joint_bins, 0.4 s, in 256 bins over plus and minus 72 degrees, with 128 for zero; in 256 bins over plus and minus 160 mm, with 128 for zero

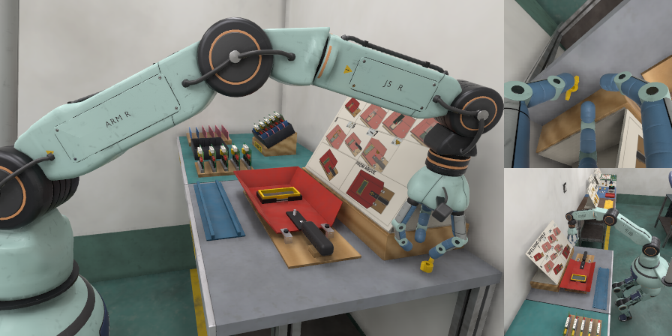R joints 30 46 51 12 76 -128, 559 -290 74, 2 11 -99, -10 99 11, 33, tips 0 -26 146, 20 12 146, -21 12 146. Torso joints 180. Base. Camera 29 -589 390, 48 82 -32, 87 -50 1

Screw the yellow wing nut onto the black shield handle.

126 147 92 128 143 134 47 128 127 130 132 130 130 125 130 130 128 128 128 128
